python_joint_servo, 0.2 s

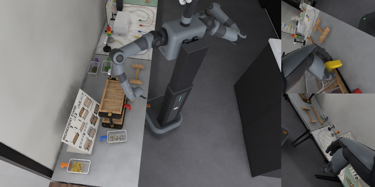R joints -51 56 51 140 105 -71 -68, 330 -398 380, 29 -11 -95, 33 94 0, 44, tips 16 16 124, 26 77 125, 6 77 124, -13 41 66. L joints -11 91 -105 101 -85 -60 126, 4 428 77, 7 41 -91, -85 50 16, 44, tips 17 -16 123, 26 -77 124, 6 -76 125, -15 -75 121. Torso joints 857. Base. Camera -784 790 1462, 47 -28 -84, -44 -90 5
right.servo_j([-0.882, 0.985, 0.885, 2.439, 1.826, -1.235, -1.191])
right.gripper.move(0.044)
right.move_thumb(0.016, 0.016, 0.124)
right.move_index(0.026, 0.077, 0.125)
right.move_middle(0.006, 0.077, 0.124)
right.move_ring(-0.013, 0.041, 0.066)
left.servo_j([-0.184, 1.582, -1.831, 1.761, -1.479, -1.051, 2.191])
left.gripper.move(0.044)
left.move_thumb(0.017, -0.016, 0.123)
left.move_index(0.026, -0.077, 0.124)
left.move_middle(0.006, -0.076, 0.125)
left.move_ring(-0.015, -0.075, 0.121)
torso.move(0.857)
base.move(0.000, 0.000, 0.000)

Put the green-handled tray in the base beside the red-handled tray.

right.move_thumb(0.017, 0.016, 0.124)
right.move_ring(-0.013, 0.040, 0.066)
left.move_thumb(0.017, -0.017, 0.123)
left.move_ring(-0.015, -0.076, 0.121)
